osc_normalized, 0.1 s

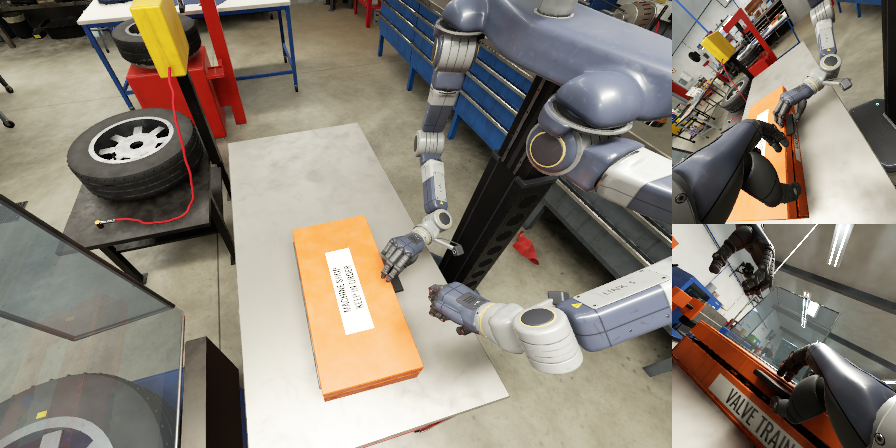R 366 193 87, 73 41 -55, 48 27 83, 29, tips 15 26 125, 23 70 125, 6 70 126, -10 40 66, -22 39 60. L 312 366 194, 1 -6 -100, -26 96 -6, 54, tips 14 -12 124, 24 -82 125, 7 -81 125, -10 -40 66, -21 -39 60. Base. Camera 605 559 817, -15 -62 -77, -97 25 -1

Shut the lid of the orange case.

[-0.001, -0.002, -0.009, -0.007, 0.000, -0.001, 0.39, 0.000, 0.000, 0.000, 0.000, 0.000, 0.000, 0.000, 0.000, 0.000, 0.000, 0.000, 0.000, 0.000, 0.000, 0.000, 0.000, 0.000, 0.000, 0.000, 0.000, 0.000, -0.14, 0.000, 0.000, 0.000, 0.000, 0.000, 0.000, 0.000, 0.000, 0.000, 0.000, 0.000, 0.000, 0.000, 0.000, 0.000, 0.000, 0.000, 0.000]
